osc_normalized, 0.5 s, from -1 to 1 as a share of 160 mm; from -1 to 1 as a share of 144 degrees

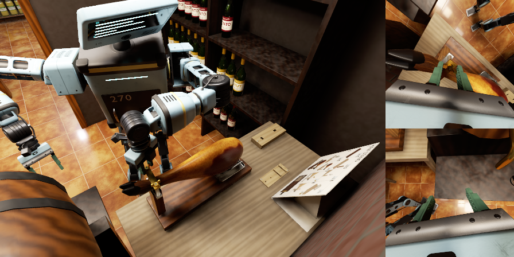R 338 -368 175, 42 32 -85, 61 -79 1, 75. L 477 46 308, -1 1 -100, -77 64 1, 32. Base. Camera 944 121 942, -70 14 -70, 19 98 1

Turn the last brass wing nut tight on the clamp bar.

[0.000, 0.000, 0.000, 0.000, 0.000, 0.000, -0.36, 0.002, 0.000, -0.001, 0.000, 0.001, -0.001, 0.17, 0.000, 0.000, 0.000]
